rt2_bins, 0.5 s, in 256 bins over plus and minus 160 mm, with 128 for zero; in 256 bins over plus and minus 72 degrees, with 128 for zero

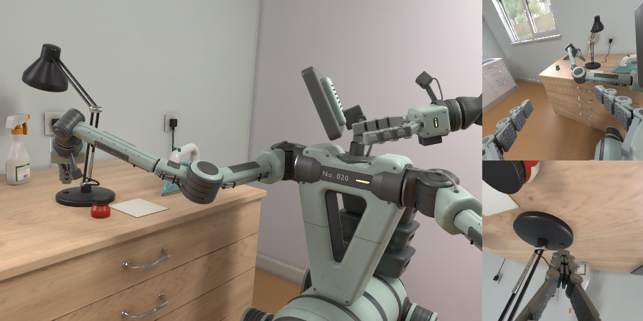R 521 -647 884, -34 -62 -71, 88 -48 0, 0. L 343 103 1102, 50 -82 -29, -85 -52 3, 116. Camera 1156 415 1197, -79 -58 -19, -60 80 8

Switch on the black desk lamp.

0 112 99 115 127 128 128 255 128 128 128 128 128 128 0
